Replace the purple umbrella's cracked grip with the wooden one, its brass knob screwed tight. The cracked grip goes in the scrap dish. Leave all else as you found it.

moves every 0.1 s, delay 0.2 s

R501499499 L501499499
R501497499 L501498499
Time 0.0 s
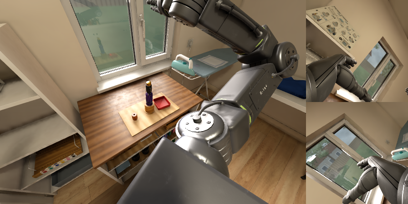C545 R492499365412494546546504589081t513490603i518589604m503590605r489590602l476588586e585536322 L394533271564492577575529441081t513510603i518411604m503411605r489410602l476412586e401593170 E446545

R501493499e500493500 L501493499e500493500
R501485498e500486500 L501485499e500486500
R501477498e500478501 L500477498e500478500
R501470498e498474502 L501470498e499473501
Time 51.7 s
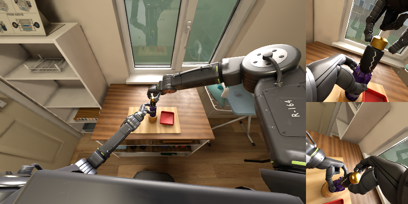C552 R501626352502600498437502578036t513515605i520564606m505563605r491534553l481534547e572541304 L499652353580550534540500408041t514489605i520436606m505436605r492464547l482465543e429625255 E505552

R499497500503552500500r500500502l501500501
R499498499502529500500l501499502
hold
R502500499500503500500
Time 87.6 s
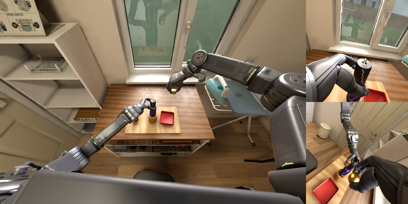C552 R532608352500600500400500497022t513522604i521555606m505556605r492536547l482535542e594554296 L499640353574564523529500404062t513499605i519423605m505424605r492466552l482467547e421620266 E505552

R542493499500520500500e526492477 L500486499499504505500r500500502l501501503e495490515
R538494499500517500500e522493479 L500491500499503503500r500500502
R532495499500515500500e518496482 L500495500l500500501
R523496499500511500500
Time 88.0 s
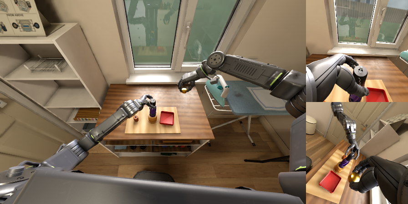C552 R546606353500600500402500521022t513522604i521555606m505556605r492536547l482535542e605552287 L499634353569570517524500403062t513499605i519424605m505423605r492466555l482467549e418616272 E505552

R516497499500508499500 L499499499
R509498499 Ll501500501
R503498499500502500500
hold
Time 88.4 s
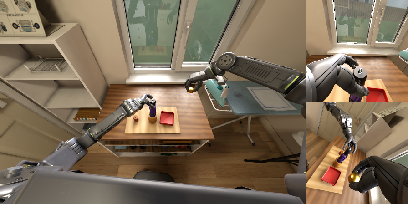C552 R555605352500600500406500533022t513522604i521555606m505556605r492536547l482535542e610551282 L499634353569570516523500403062t513499605i519424605m505423605r492466556l482467549e417615274 E505552

Ri498491497m500493498
hold
hold
hold
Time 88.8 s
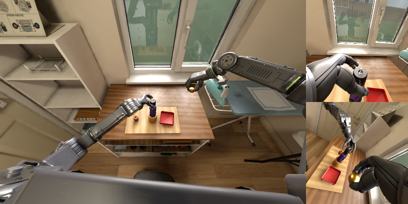C552 R555605353499600500406499534022t513522604i521555606m505556605r492536547l482535542e611551281 L499634353569570516523500403062t513499605i519424605m505423605r492466556l483467550e417615274 E505552

hold
R498499499
L499499499
hold
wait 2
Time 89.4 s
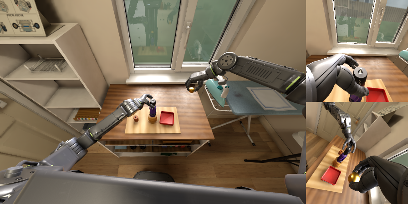C552 R555605353499600500406499534022t513522604i520555605m505556605r492536547l482535542e611551281 L499634353569570516523500403062t513499605i519424605m505423605r492466556l483467550e417615274 E505552

Lt500495500i500506500m500505500
L499500498
L498500498500500501500i500506501m500505500
Lt500496500i500506501m500505500
Lt500496500m500505500
Lt500496500i500504500m500505500
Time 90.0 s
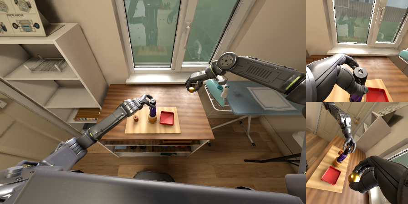C552 R555605353499600500406499534022t513522604i520555605m505556605r492536547l482535542e610551281 L499634353569570516523500403053t513494605i519429605m505428605r492466556l483467550e417615273 E505552

Lt500496500i501505500m500505500
Lt500496500i501506500m500505500
Lt500496500i500506500m500505500
Lt500496500i500507500m500505500
